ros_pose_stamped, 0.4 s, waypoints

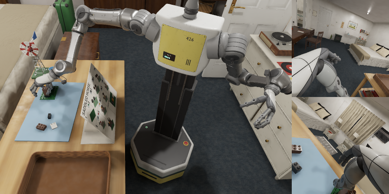R 431 -730 112, 18 -25 -95, 73 -61 30, 49, tips 13 18 134, 26 83 136, 7 83 135, -11 44 70. L 248 405 359, 50 -63 -59, -81 -59 -6, 104, tips 9 10 133, 25 -112 135, 6 -113 135, -11 -113 131. Camera 1012 177 1066, -65 -24 -72, -41 91 7
right_pose: {position: {x: 0.4309, y: -0.7297, z: 0.1117}, orientation: {x: 0.898, y: 0.412, z: 0.029, w: 0.151}}
right_gripper: {position: 0.0487}
right_thumb: {thumb_x: 0.0132, thumb_y: 0.0180, thumb_z: 0.1339}
right_index: {index_x: 0.0261, index_y: 0.0830, index_z: 0.1355}
right_middle: {middle_x: 0.0068, middle_y: 0.0828, middle_z: 0.1353}
right_ring: {ring_x: -0.0108, ring_y: 0.0441, ring_z: 0.0700}
left_pose: {position: {x: 0.2476, y: 0.4047, z: 0.3592}, orientation: {x: 0.789, y: -0.417, z: 0.415, w: 0.180}}
left_gripper: {position: 0.1037}
left_thumb: {thumb_x: 0.0088, thumb_y: 0.0099, thumb_z: 0.1331}
left_index: {index_x: 0.0249, index_y: -0.1124, index_z: 0.1349}
left_middle: {middle_x: 0.0065, middle_y: -0.1126, middle_z: 0.1353}
left_ring: {ring_x: -0.0114, ring_y: -0.1132, ring_z: 0.1313}

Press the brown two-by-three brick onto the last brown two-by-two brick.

right_pose: {position: {x: 0.5089, y: -0.6831, z: 0.0917}, orientation: {x: 0.782, y: 0.596, z: 0.027, w: 0.180}}
right_gripper: {position: 0.0486}
right_thumb: {thumb_x: 0.0135, thumb_y: 0.0183, thumb_z: 0.1339}
right_index: {index_x: 0.0261, index_y: 0.0824, index_z: 0.1355}
right_middle: {middle_x: 0.0068, middle_y: 0.0831, middle_z: 0.1353}
right_ring: {ring_x: -0.0108, ring_y: 0.0432, ring_z: 0.0715}
left_pose: {position: {x: 0.2478, y: 0.4039, z: 0.3588}, orientation: {x: 0.789, y: -0.415, z: 0.415, w: 0.179}}
